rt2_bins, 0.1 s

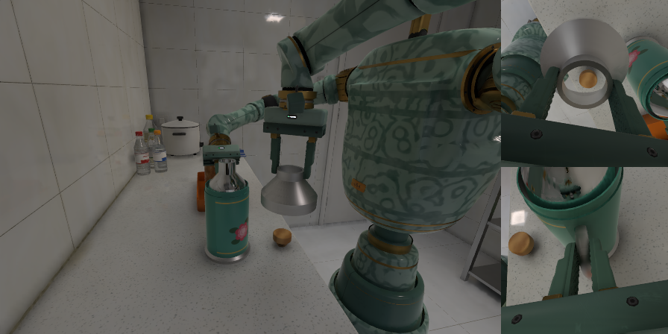R 527 -82 160, 0 75 -66, 100 0 0, 14. L 410 122 263, 1 1 -100, 80 -60 0, 55. Base. Camera 585 541 412, -20 -93 -31, -98 21 2

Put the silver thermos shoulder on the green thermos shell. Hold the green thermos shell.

0 128 128 128 128 128 128 255 132 124 144 128 128 128 151 128 128 128
